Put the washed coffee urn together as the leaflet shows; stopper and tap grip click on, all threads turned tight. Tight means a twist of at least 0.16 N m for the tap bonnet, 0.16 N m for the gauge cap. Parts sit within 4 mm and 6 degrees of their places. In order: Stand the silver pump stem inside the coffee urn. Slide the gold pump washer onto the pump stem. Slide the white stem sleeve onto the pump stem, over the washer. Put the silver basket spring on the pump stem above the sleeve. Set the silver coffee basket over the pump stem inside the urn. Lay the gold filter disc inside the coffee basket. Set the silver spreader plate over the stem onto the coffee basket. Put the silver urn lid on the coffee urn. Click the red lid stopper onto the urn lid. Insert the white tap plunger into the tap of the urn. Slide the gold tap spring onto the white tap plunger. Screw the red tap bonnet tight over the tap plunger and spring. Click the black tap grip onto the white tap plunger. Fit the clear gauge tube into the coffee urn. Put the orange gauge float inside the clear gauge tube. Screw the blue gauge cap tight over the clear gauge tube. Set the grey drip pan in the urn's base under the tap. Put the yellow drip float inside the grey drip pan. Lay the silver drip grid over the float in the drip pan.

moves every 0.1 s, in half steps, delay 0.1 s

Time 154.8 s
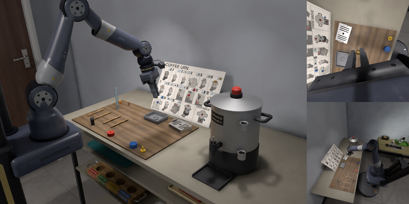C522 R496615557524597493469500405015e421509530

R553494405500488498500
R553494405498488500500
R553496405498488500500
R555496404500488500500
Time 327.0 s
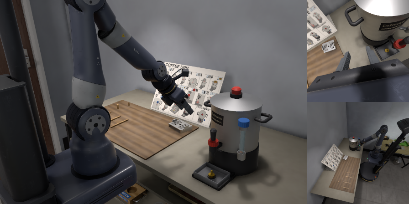C522 R525610504551580531551501414048e452497454

R493506520498510500500
R491510531499516502500
R489514548499526504500
R488516561501534504500
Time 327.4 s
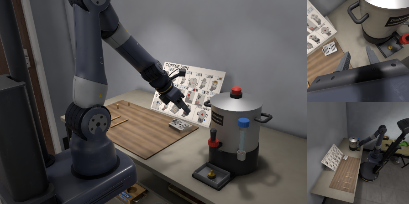C522 R524612511553581524542500409048e454498458

R489516563501536504500
R491516564501538504500
R492518566501538506500
R492518566501536506500
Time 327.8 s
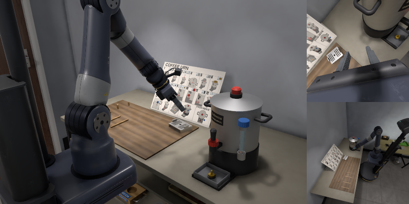C522 R521615525556583509515501401048e459501472

R494516567501536506500
R494516569501538506500
R495516571503536505500
R494518578503536503500
